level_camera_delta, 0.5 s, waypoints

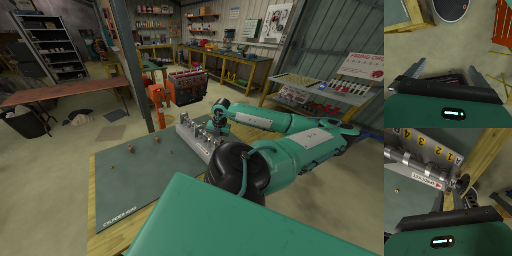R 131 489 496, 0 100 0, 94 0 -33, 22. L -420 95 -222, 1 100 0, 17 -1 -98, 110. Base. Head -66 38. Camera 669, 0 62 78, 100 0 0

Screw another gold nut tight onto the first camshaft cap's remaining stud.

R500500500499374500500 L500500500 B500500500 E500500
